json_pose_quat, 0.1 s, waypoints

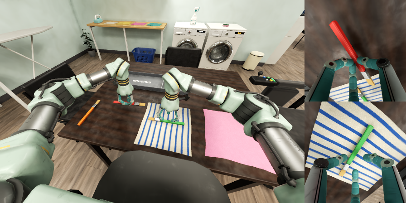R 488 9 57, 0 0 -100, -100 0 0, 46, tips 0 -31 146, 27 16 146, -26 15 146. L 562 268 44, 0 0 -100, 100 7 0, 8, tips 0 13 142, 5 -10 142, -5 -11 141. Base. Camera 107 18 536, 70 14 -70, 20 -98 0
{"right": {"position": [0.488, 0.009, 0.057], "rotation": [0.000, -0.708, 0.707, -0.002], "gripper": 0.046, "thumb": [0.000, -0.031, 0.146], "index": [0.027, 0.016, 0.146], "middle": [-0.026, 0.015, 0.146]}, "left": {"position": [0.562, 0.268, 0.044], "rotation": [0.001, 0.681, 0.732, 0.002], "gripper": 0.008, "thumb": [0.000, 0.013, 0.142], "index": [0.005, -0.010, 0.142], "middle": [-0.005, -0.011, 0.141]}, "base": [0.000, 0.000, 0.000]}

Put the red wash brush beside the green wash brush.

{"right": {"rotation": [-0.001, -0.706, 0.708, -0.001], "middle": [-0.027, 0.016, 0.146]}, "left": {"position": [0.562, 0.269, 0.056], "rotation": [0.001, 0.681, 0.732, 0.001], "gripper": 0.000, "thumb": [0.000, 0.001, 0.136], "index": [-0.007, 0.004, 0.131], "middle": [0.006, 0.003, 0.131]}, "base": [0.000, 0.000, -0.001]}
